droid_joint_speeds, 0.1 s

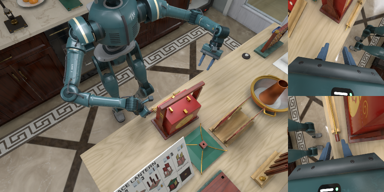R joints 65 38 -80 91 -89 65 -47, 470 -78 68, -4 47 -88, 100 8 -1, 34. L joints 39 62 -23 98 -90 93 -47, 467 335 199, 16 -43 -89, -94 -34 0, 45. Torso joints 395. Base. Camera 887 -358 1064, -44 27 -86, 54 84 -1

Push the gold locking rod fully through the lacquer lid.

[-0.10, -0.14, -0.04, -0.21, -0.06, -0.10, -0.09, 0.69, 0.01, -0.01, 0.00, -0.01, 0.00, 0.00, -0.01, 0.59, -0.001, 0.000, 0.000, 0.00]
